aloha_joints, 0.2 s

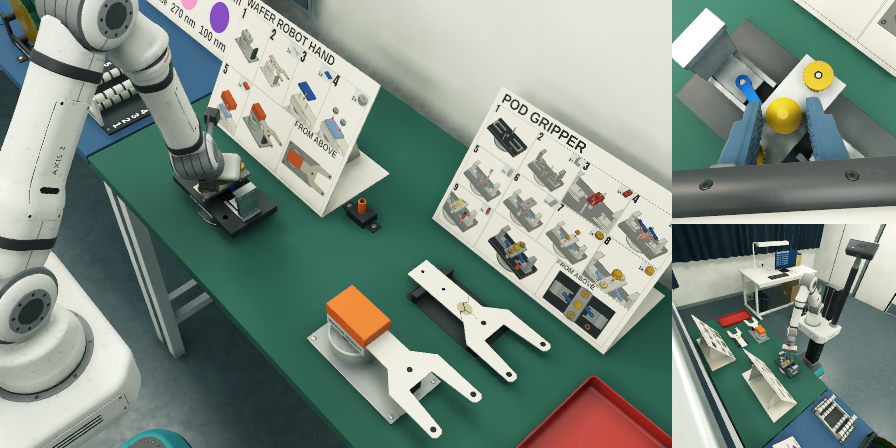R joints -15 36 132 138 26 14, 521 190 95, 42 42 -81, 70 -71 0, 35. Torso joints 605. Base. Camera 24 -737 1142, 42 49 -76, 75 -66 0
[-0.257, 0.621, 2.303, 2.402, 0.455, 0.251, 0.31, 0.605, 0.000, 0.000, 0.000]

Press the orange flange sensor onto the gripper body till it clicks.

[-0.257, 0.621, 2.304, 2.403, 0.456, 0.251, 0.38, 0.605, 0.000, 0.000, 0.000]
